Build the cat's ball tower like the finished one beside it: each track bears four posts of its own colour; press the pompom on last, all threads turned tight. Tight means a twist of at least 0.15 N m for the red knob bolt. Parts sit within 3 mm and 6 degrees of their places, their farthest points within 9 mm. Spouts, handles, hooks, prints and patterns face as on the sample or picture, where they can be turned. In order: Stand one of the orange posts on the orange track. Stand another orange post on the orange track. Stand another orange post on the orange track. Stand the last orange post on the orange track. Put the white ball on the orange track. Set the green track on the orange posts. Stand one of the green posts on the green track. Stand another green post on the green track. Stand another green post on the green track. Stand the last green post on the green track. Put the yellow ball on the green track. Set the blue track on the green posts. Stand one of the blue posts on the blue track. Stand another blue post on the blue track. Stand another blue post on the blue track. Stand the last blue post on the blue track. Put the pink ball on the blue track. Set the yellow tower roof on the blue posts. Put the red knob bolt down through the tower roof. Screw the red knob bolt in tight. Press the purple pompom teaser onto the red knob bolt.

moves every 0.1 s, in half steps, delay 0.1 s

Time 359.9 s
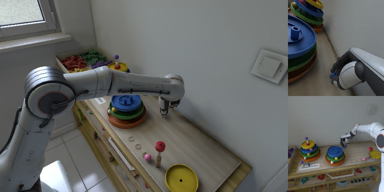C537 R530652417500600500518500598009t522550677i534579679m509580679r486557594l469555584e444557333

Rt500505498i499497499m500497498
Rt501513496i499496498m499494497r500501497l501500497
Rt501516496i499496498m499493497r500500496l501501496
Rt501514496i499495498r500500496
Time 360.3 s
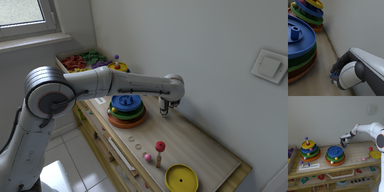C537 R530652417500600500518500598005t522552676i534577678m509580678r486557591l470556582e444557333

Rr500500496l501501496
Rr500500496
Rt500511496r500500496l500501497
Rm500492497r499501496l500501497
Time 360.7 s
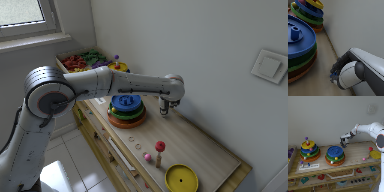C537 R530652417500600500518500598005t523552676i534577678m509580678r486557586l470557577e444557333

hold
R498494499t499511497r500501496l500501497
R496476498
R495452497r500501497l500501497
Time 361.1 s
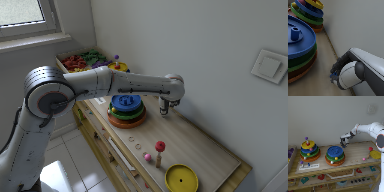C537 R530650417500600500518500598005t523552676i534577678m509580679r486558582l469559574e444557332

R489426494t499513496r499502498
R477410492
R453414495500498500500t499514496i498494498m499492496r499502499
R431424502t499516495m499491495
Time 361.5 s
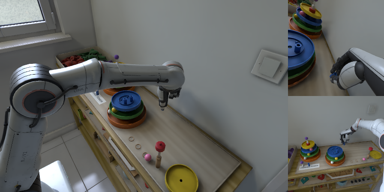C537 R525633416500600501518499598005t522552676i534577678m509580679r486560580l469559572e437552329

R415436507499498502500t500517494i498493497m500490495
R407444509497496501500
R404450510
R402450509499498502500t499516495
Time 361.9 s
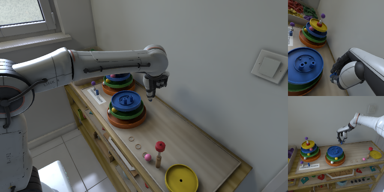C537 R508622418501600500516500599005t523552676i534577678m509579678r485560579l469559572e426548324

R402452509501498503500
R404454510501496503500
R402460509499496502500
R401474511
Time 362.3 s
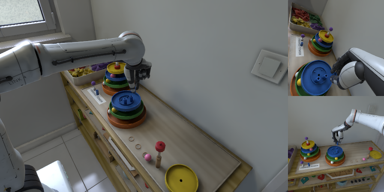C537 R485611421501600500514499599005t523552676i534577678m509579678r485560579l469559572e411545315

R424516507499498502500
R452554504
R477568501501498503500
R493552501
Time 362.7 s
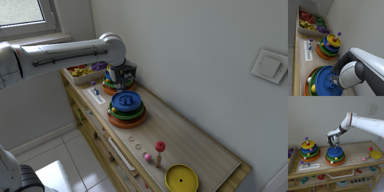C537 R473620422500600500513500599005t523552676i534577678m509579678r485560579l469559572e406545310

R501528498
hold
hold
Rt498517495
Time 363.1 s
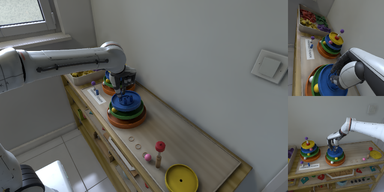C537 R473623422500600500513500599005t523552676i534577678m509579678r485560579l469559572e407545311

hold
R500504500
R502510501
R502514501
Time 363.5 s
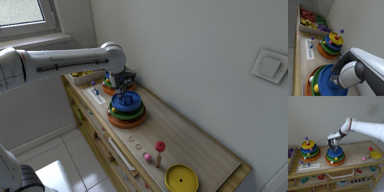C537 R473624422500600500513500599005t522552677i534577678m509579678r485560579l469559572e407545311

R501516498
R499516497
R499516497
R499518497
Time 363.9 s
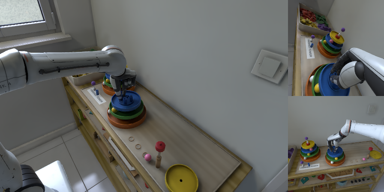C537 R473627423500600501513499599005t522552677i534577678m509579678r485560579l469559572e407545312

R499518497
hold
hold
Rt498516494i499494498m499491496
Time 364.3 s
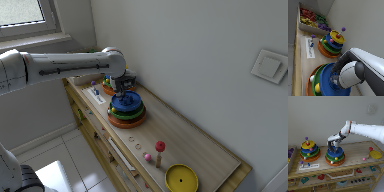C537 R473628422500600501513499599004t522552677i534577677m509579677r485560579l469559572e407545312

R499508497t499508497i499497499m499496498
R499506497t501500500i499500500m501500500
R499502497t500499500i500501500m501501500
R498494499t500499500i500502500m500502500
R498472499t500498500i500502500m500502500
R496454503500502500500t500497500i500503500m500503500
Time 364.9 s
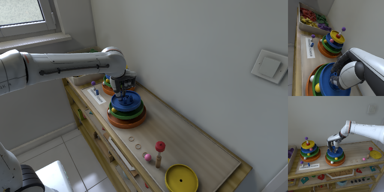C537 R473627423500600500513500599010t522549677i534579678m509582678r485560579l469559572e407545311

R484454512500514500500t500495500i500507500m500506500r500497504l500499502
R473470524500526500500t500497500m499505500r500497509l501497508
R468486530500534500500r501497509l500498506
R467502532500536500500i500502500r501500503l501497505
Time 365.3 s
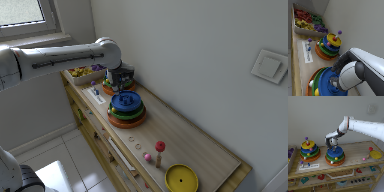C537 R469619426500600500526500597020t522545677i534586678m509587678r486557586l469557577e405545309

R467512532500536500500r500500503l501498504
R467516532500536500500r500500503
R467518532500538500500t499501500l501500503
R467518532503538499500r500500503
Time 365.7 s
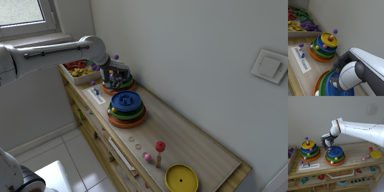C537 R462622434500600499552501586021t522545677i534587678m509588678r486557591l470555582e406545310

R467518532503538499500l500501502
R468518530500538500500
R470518531500538500500
R470518531500538500500r500500501
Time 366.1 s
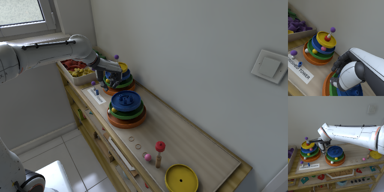C537 R455626441500600500574500567020t521546677i534587678m509588678r486557593l470555584e407545317

R468520530500536500500
R468520530500536500500
R468520530500538500500
R470518531500538500500
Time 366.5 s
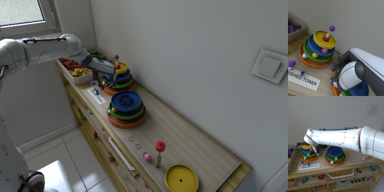C537 R448631448500600500590500544020t521546677i534587678m509588678r486557594l470555585e408547329

R470518531499538502500
R471520530499536502500
R469520529500536500500
R469518529500536500500
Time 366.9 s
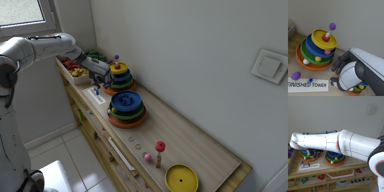C537 R441635455500600500599500516020t521546677i534587678m509588678r486557594l470555585e406552344

R470518531499536502500
R470520531499536502500
R471522530499536502500
R471522530500536500500
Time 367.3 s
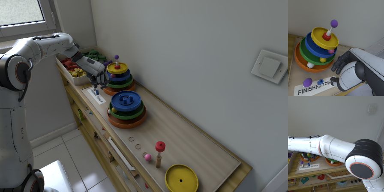C537 R435639462500600500599500488020t521546677i534587678m509588678r486557594l470555585e404560360

R475524525500532500500
R478524520499528502500
R488516510501516503500
hold
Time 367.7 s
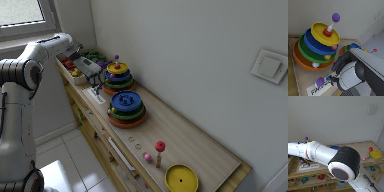C537 R429644467500600500594500465020t521546677i534587678m509588678r486557594l470555585e402570371

hold
R501496498
R500500500
R501514498
